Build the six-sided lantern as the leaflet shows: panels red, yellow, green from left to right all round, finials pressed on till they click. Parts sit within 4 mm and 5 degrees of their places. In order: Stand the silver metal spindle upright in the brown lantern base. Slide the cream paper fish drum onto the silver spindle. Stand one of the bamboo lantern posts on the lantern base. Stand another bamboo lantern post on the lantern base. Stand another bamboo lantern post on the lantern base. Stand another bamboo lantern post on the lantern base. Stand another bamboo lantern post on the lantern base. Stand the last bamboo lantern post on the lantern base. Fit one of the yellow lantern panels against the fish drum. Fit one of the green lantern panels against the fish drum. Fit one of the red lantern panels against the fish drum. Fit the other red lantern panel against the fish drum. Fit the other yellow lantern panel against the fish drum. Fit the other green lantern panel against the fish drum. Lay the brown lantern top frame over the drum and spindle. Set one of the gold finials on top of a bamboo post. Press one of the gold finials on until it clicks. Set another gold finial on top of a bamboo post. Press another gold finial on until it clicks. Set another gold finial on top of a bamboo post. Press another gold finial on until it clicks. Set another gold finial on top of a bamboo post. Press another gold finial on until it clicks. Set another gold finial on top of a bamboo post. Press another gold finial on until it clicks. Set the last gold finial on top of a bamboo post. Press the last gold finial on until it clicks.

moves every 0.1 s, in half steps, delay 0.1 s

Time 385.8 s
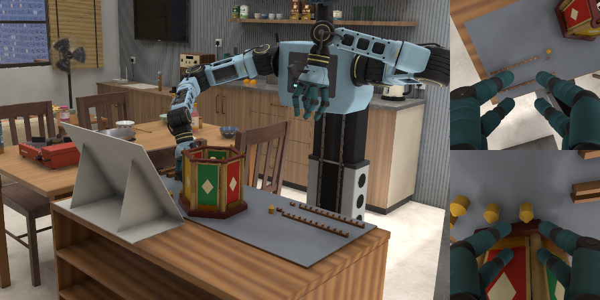C515 R478634650525590465580500560029t518477631i519523631m481522631r481477631e477559740 L560565597485599492456500590024t519520631i519480631m481480631r481520631e640530582

R508512497
R509524496502502501500
R509534496
R506534496m500499501
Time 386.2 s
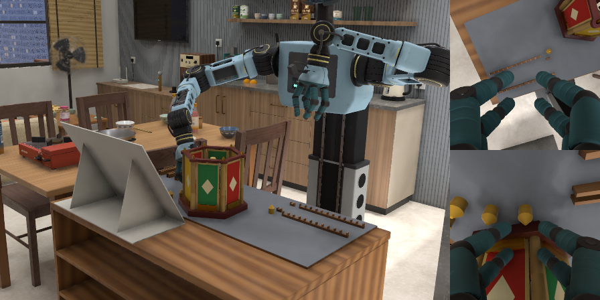C515 R479635650526590466580500560029t518477631i519523631m481524631r481477631e477560740 L560565597485599492456500590024t519520631i519480631m481480631r481520631e640530582

R503524499
Rm500496500
Rm500495499
hold
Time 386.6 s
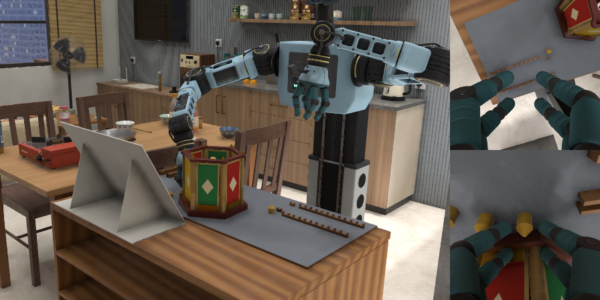C515 R479639649525591466581500559029t518477631i519523631m481526632r481477631e477562739 L560565596485599492456500590024t519520631i519480631m481480631r481520631e640530582

Rm500494499r500501500
hold
Rt500505500i500495500m500497499r500505500
R500504500m500498499
R500506500t500505500i500495500r500506500
